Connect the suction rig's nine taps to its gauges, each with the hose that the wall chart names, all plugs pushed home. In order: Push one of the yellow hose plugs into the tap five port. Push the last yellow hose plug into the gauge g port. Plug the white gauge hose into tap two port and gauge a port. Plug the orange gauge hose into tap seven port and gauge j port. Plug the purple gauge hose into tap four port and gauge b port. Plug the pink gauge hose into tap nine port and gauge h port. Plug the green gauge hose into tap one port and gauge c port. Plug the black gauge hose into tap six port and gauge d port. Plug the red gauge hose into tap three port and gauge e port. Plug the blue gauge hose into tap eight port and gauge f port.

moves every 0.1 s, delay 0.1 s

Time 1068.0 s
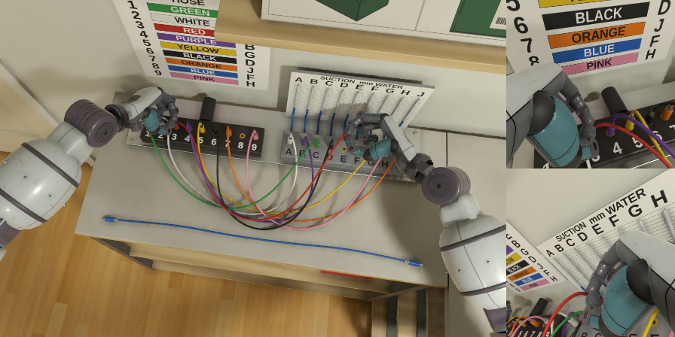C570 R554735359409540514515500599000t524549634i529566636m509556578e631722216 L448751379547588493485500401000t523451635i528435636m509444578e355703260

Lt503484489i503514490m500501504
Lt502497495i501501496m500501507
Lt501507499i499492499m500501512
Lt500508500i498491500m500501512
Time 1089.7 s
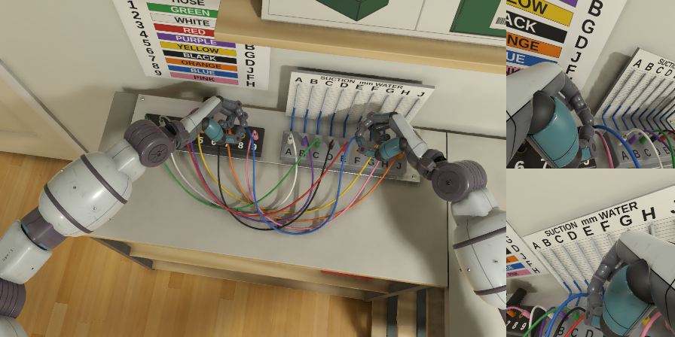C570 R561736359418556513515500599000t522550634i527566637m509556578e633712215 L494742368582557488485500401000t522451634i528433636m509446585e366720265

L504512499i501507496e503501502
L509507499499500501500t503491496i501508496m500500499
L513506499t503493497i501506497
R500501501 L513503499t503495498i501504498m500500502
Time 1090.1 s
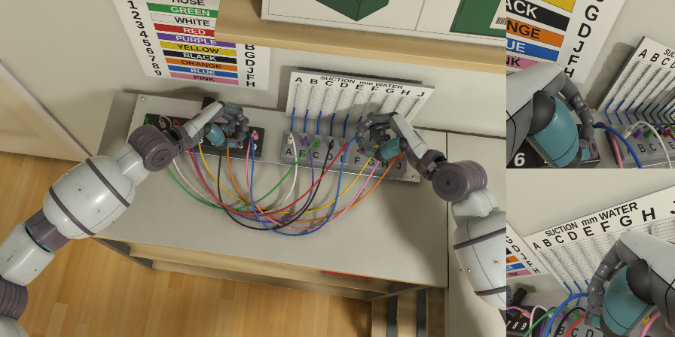C570 R561736358418556513515500599000t522550634i527566637m509556578e633712215 L497746368581557488485500401000t522451634i527434636m509446583e368719267

L508503499t503495497m500500503
L501502500t503494497i501505497m500500503
hold
Lt503493497i501506497m500499500
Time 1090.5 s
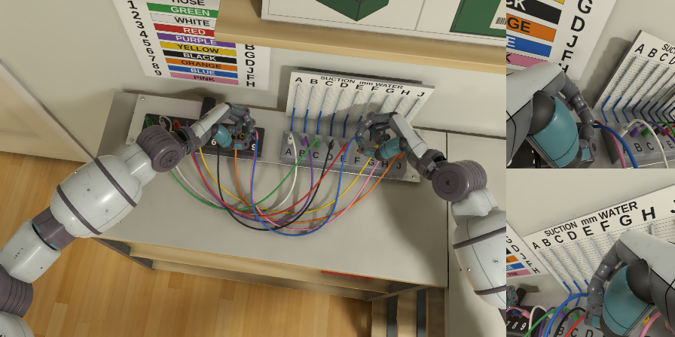C570 R561736358418556513515500599000t522550634i528566637m509556578e633712215 L499747367581557487485499401000t522451634i528433636m509446586e369720267

L500501500t503494497i501505497
Lm500500501
hold
L500501500t503493497i501506497
L501503500t503493496
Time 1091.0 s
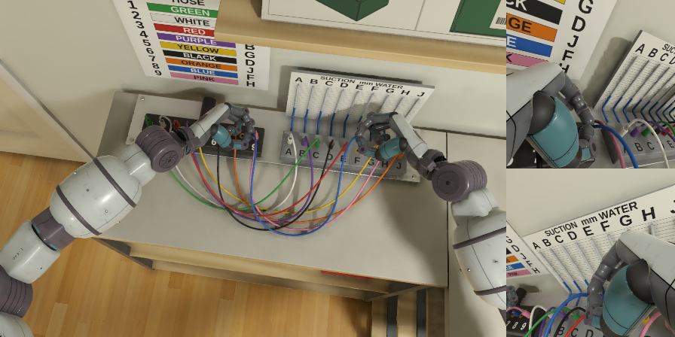C570 R561736358418556513515500599000t522550634i528566637m509556578e633712215 L499747367581557487485499401000t522451634i528434636m509446586e369720267

L500506501t503492496i501507496
L500508501
L499507501
L498506502t503495497i501504497
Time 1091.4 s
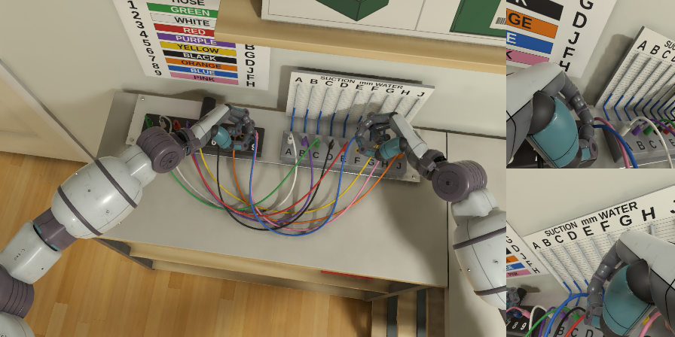C570 R561736358418556513515500599000t522550634i528566637m509556578e633712215 L499749367581557487485500401000t522451634i527434636m509446586e369721267

L497506502m500500501
L497506502500500499500m500500502
L497505502i501505498
L497505502
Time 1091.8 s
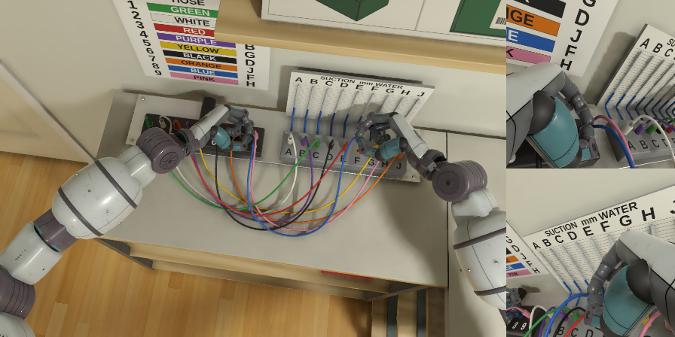C570 R561736358418556513515500599000t522550634i528566637m509556578e633712215 L498750368581557488485500401000t522452634i528433636m509446587e369722267

hold
L498503502
hold
hold
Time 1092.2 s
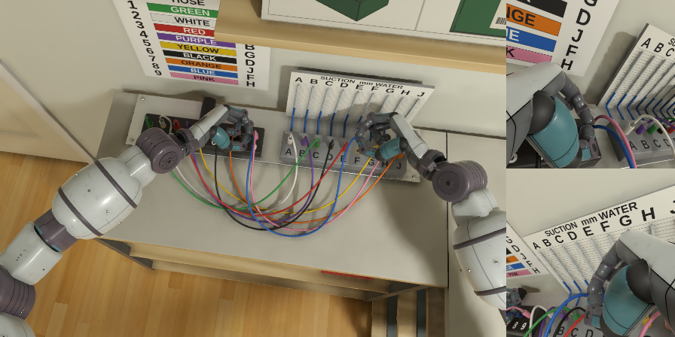C570 R561736358418556513515500599000t522550634i528566637m509556578e633712215 L498750368581557488485500401000t522452634i528434636m509446588e369722267

L496502503500500504500
L494501504501500509500
L493501505501500513500
L493501505501500516500e505476508
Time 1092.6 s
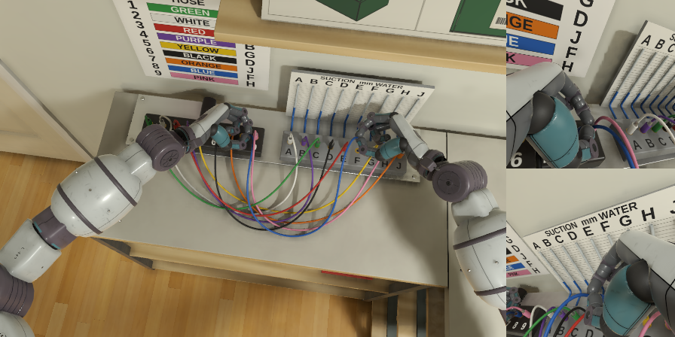C570 R561736358418556513515500599000t522550634i528566637m509556578e633712215 L497750369574567489484500401000t522452634i528434636m509446588e370717268

L493502506502500517500e507475509
L493503506502500517500t502492497e508477508
L493503506502500518500i501505497
L492503507502500517500
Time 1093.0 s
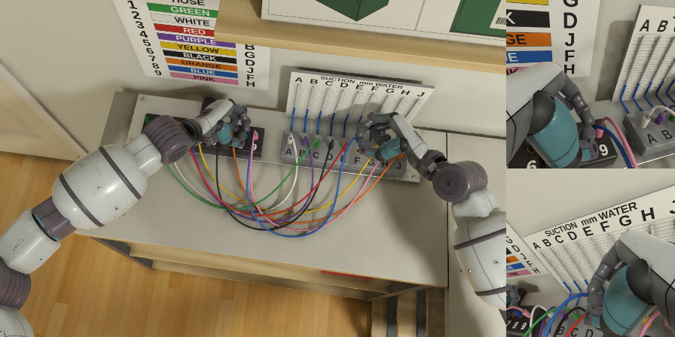C570 R561736358418556513515500599000t522550634i528566637m509556578e633712215 L495750370555583492484501401000t522452634i528434636m509446588e374707272

L494504505501500511500t503491496i501506496m500499499
Lt503490496i501507496
hold
hold
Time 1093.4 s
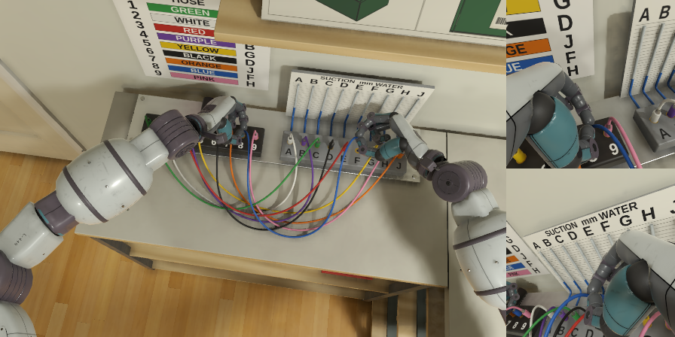C570 R561736358418556513515500599000t522550634i528566637m509556578e633712215 L493750371547588493484500401000t523452634i529434636m509445587e375704273

Lt503489495i501508495m500500499
L499506502
L498510502t503488495i501510495
L498514502
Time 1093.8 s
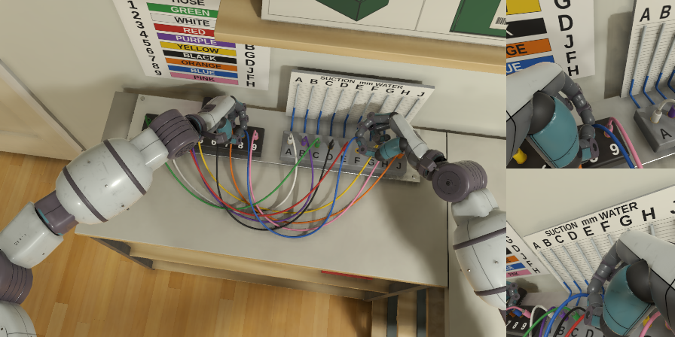C570 R561736358418556513515500599000t522550634i528566637m509556578e633712215 L493750372547588493484501401000t523452633i529434636m509445586e376705273

L498515501t503487494i501511494m500500499
L499515501
L499515502
L499514502t501486494i497511494m500500499
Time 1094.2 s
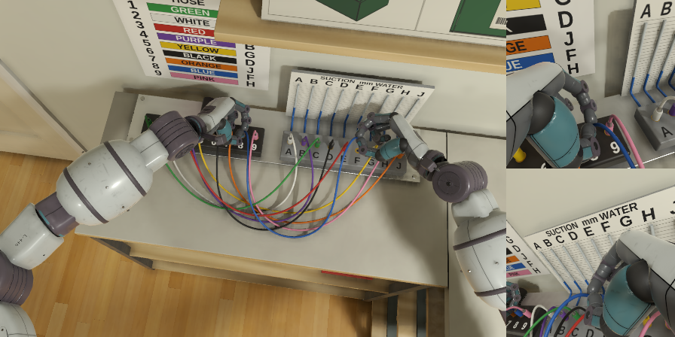C570 R561736358418556513515500599000t522550634i528566637m509556578e633712215 L493752372547588493484501401000t525451633i534435635m509445585e376706273

L499512502t501486493
L499513501i497512493m500500499
L499515501t503485492i499513492
Lt503484492i500514492
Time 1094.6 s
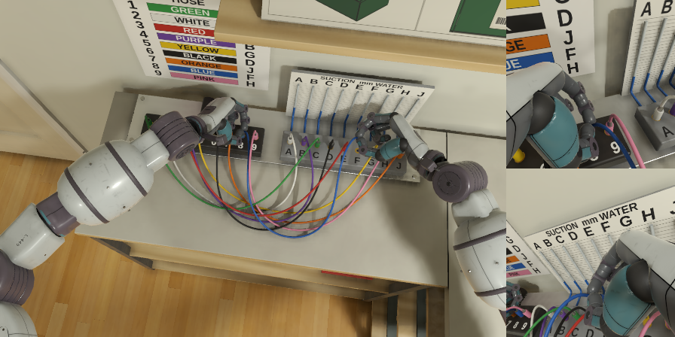C570 R561735358418556513515500599000t522550634i528566637m509556578e633712215 L493752372547588493484501401000t524451633i531434635m509445583e376706273

L499515501i499514492
hold
Lt505483491i503516490m500499499
hold
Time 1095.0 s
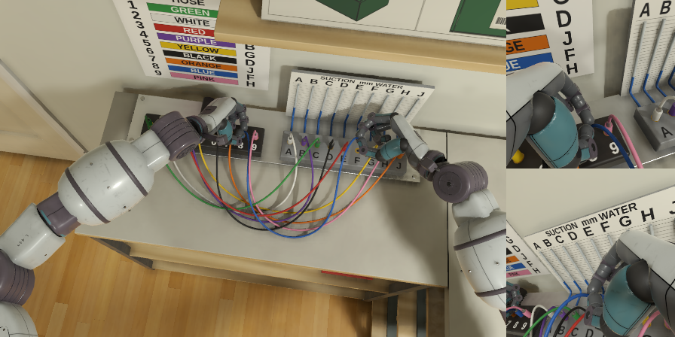C570 R562735358418556513515500599000t522550634i528566637m509556578e633712215 L493752372547588493484501401000t521451633i528433636m509445583e376706273

L497515501t505481491i503517490
L497512501
L497507501t506480490i504518489m500500499
L497504501
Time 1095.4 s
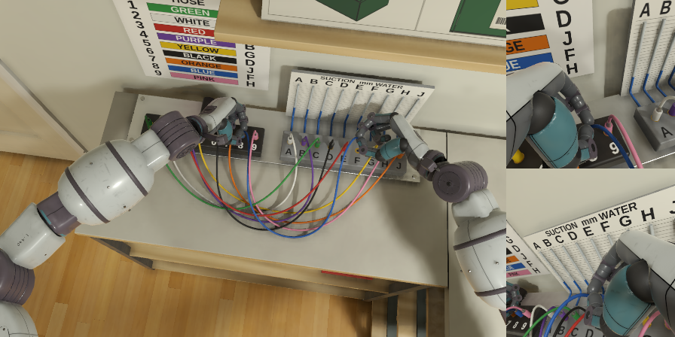C570 R561736358418556513515500599000t522550634i528566637m509556578e633712215 L493751372547588493484501401000t521451633i528433636m509444582e376706273

L497502501t506480489i504519488
L497501501
Lt506479488i504519487m500500499
Lt506478487i504520486
